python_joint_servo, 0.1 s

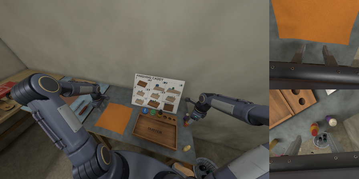R joints 14 30 10 97 -31 55 -51, 476 -284 116, 0 0 -100, 90 -44 0, 65. L joints 39 25 14 103 -32 49 -96, 405 414 82, 0 0 -100, -100 1 0, 43. Torso joints 502. Base. Camera 52 23 723, 70 20 -69, 27 -96 0
right.servo_j([0.245, 0.520, 0.172, 1.696, -0.533, 0.963, -0.896])
right.gripper.move(0.065)
left.servo_j([0.673, 0.435, 0.238, 1.791, -0.564, 0.847, -1.681])
left.gripper.move(0.043)
torso.move(0.502)
base.move(0.000, 0.000, 0.000)

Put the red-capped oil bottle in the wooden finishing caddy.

right.servo_j([0.247, 0.536, 0.166, 1.701, -0.541, 0.943, -0.891])
right.gripper.move(0.041)
